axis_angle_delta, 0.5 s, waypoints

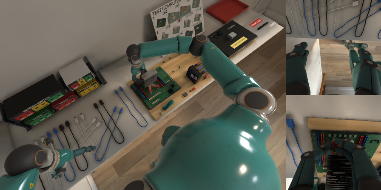R 540 -77 65, -3 -6 -100, 12 -99 5, 8, tips 0 -13 145, 12 12 146, -12 12 146. L 303 384 218, 0 0 -100, 0 -100 0, 126, tips 0 75 145, 12 -74 147, -12 -74 147. Base. Camera 133 149 795, 38 -21 -90, -58 -81 -5

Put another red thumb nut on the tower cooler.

right position: 0.0 0.0 -1.0; rotation: 0.34 -0.35 -0.87 0.4; gripper: 0.0; thumb: 0.0 0.4 -0.1; index: 0.0 -0.3 -0.1; middle: 0.0 -0.3 -0.1
left position: 0.0 0.0 0.0
base: 0.0 0.0 0.0
